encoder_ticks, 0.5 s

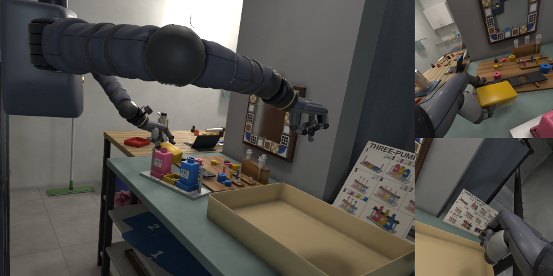R joints 94 62 -99 96 39 -39 63, 688 -331 295, 43 1 -90, 90 -1 43, 0, tips 21 44 80, 18 47 124, 6 44 75, -10 40 66, -22 39 60. L joints 71 70 -116 125 -7 -58 134, 475 283 84, 34 -25 -91, -87 -46 -20, 44, tips 15 -19 124, 23 -77 125, 6 -77 125, -10 -43 56, -22 -42 51. Torso joints 800. Base. Camera 91 -1023 456, 39 89 -22, 92 -37 12
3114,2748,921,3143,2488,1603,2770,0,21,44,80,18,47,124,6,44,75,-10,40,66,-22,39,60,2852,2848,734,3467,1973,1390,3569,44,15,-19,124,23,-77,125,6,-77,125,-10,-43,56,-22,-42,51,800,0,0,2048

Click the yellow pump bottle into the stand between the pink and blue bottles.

3114,2748,921,3144,2488,1603,2770,0,21,44,80,18,48,125,6,44,75,-10,40,66,-23,38,60,2906,2841,709,3499,2002,1339,3320,29,17,-46,117,22,-63,123,6,-62,121,-10,-43,56,-21,-42,51,800,0,0,2048
